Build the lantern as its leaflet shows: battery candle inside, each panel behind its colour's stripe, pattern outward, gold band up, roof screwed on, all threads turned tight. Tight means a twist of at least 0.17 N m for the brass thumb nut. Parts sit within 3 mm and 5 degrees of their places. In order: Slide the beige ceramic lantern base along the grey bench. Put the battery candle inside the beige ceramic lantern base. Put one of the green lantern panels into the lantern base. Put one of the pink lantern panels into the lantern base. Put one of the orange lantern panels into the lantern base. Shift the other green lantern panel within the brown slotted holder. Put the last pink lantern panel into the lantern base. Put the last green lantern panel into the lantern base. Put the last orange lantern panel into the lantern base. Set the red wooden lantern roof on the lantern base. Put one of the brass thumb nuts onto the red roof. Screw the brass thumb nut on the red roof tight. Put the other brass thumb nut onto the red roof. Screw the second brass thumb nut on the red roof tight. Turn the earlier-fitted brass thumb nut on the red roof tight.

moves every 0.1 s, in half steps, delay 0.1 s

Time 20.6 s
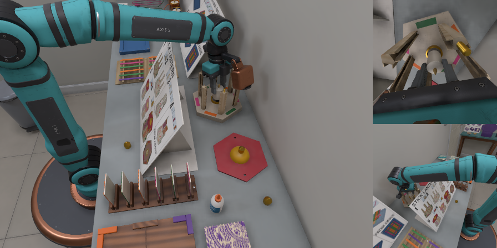C552 R530653412510599486580501560036

R498522499
hold
hold
R498502499500500500514
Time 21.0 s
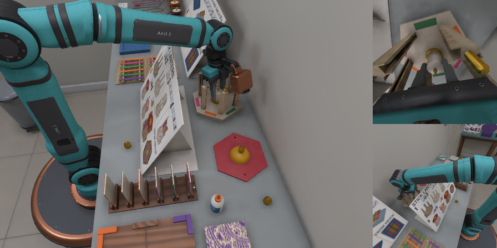C552 R530657412510599486580500560036

hold
hold
hold
hold
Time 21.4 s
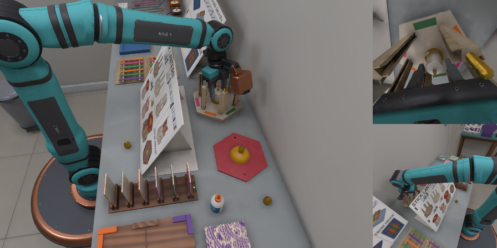C552 R530657412510599486580501560050

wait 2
R498470499
R498440499
R498412499
R496402499
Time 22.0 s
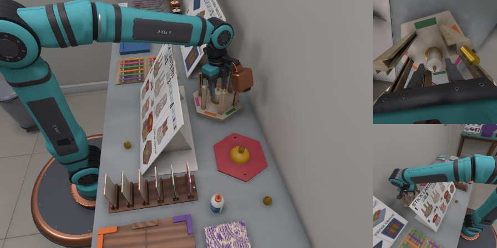C552 R530653412510599486580500560050

R497398500
R498396499498500499500
R496390495498504496500
R489384487500510490500
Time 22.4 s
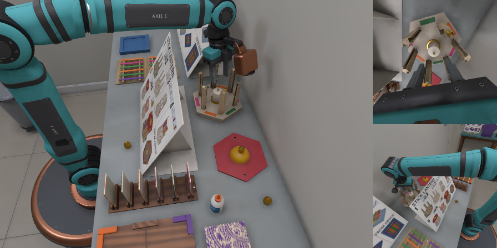C552 R530635412510598486580500560050

R478380472501518478500
R468380455506522467500
R455392437507526459500
R445408425511526455500
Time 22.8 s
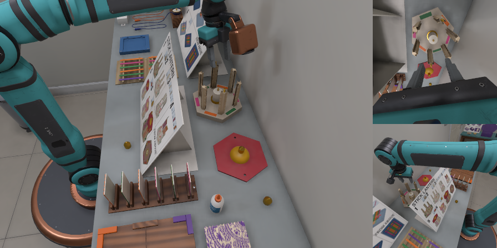C552 R528615408520597485584491553050

R436426412512526457500
R427436403512526457500
R421448394512526464500
R412458387508524469500
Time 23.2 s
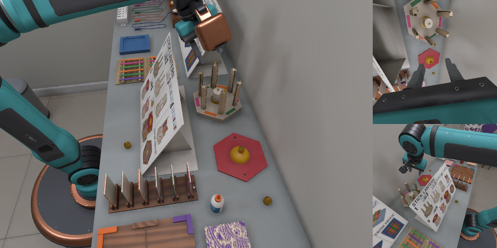C552 R517600393543589487586464537050

R407472380506522477500
R403482375501520484500
R399496372498516493500
R396506371495512503500
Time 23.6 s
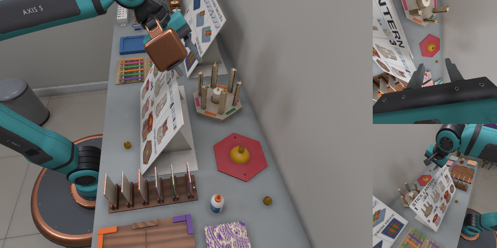C552 R501594371555582485583449522050

R397518374491508510500
R400528376488508518500
R404540380483508525500
R409548386480510531500
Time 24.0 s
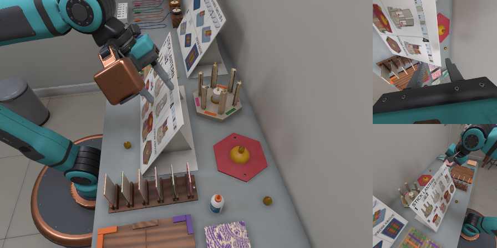C552 R483597348551583479586452519050

R415558394477510536500
R419568401474512538500
R425580409475512538500
R433592417475512538500
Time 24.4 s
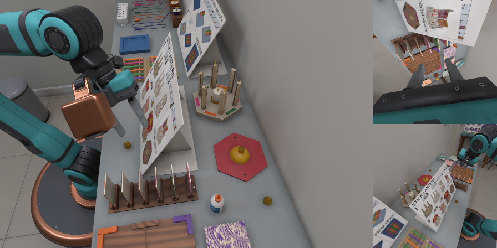C552 R467607329533588466594472519050

R444604432478510535500
R457612447480510529500
R472602468485506520500
R484584482492504513500
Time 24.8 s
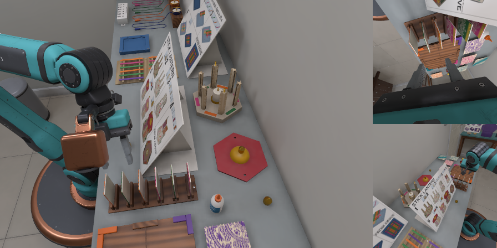C552 R456625316512587452599494515050

R495550493
hold
hold
hold
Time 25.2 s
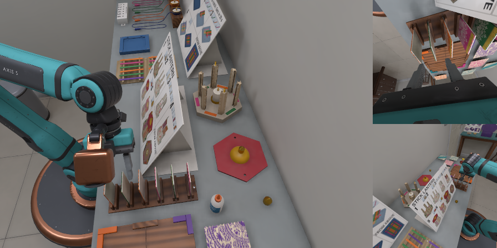C552 R455636313507586449599500513050

hold
hold
R500500502
R502500502
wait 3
